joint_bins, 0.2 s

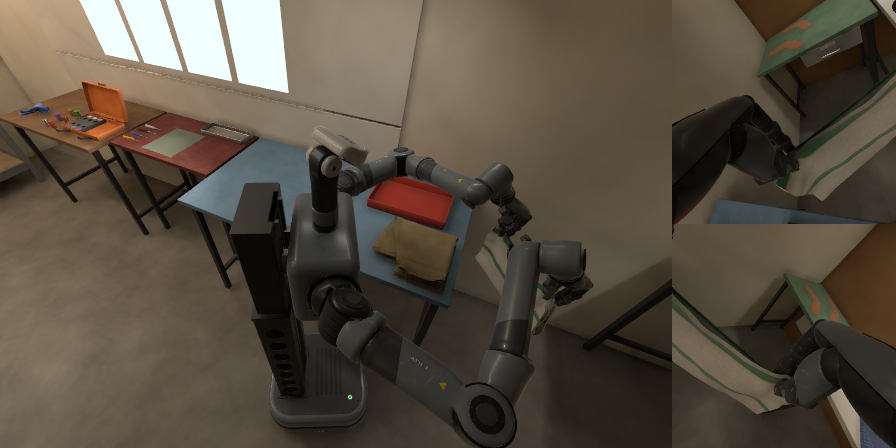R joints 72 60 -51 108 66 -79 49, 633 -123 295, 0 0 -100, 98 21 0, 1, tips 13 35 123, 24 50 125, 6 55 126, -13 48 121. L joints 71 55 -50 112 58 -90 65, 613 98 295, 0 0 -100, -100 1 0, 2, tips 19 -32 124, 24 -51 125, 6 -49 126, -13 -48 121. Torso joints 618. Base. Camera 55 -537 965, 3 71 -70, 100 -3 1

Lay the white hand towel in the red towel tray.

128 127 128 127 128 128 128 0 128 128 128 128 128 128 128 128 128 128 128 128 128 129 128 128 128 128 128 0 128 128 128 128 128 128 128 128 128 128 128 128 128 129 128 135
